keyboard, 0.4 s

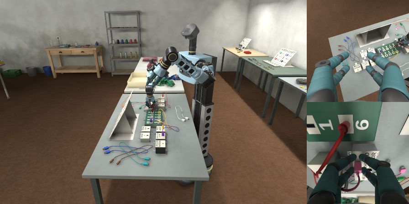R -44 817 1648, 3 95 32, -100 1 5, 4, tips 19 -10 132, 19 10 131, -19 14 132, -19 -15 132. L -16 384 1087, -51 83 22, 39 0 92, 40, tips 19 28 131, 19 -28 131, -19 -28 131, -19 28 131. Base. Camera 888, -1 43 90, 100 2 0

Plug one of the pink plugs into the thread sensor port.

R> r2 w1 k11
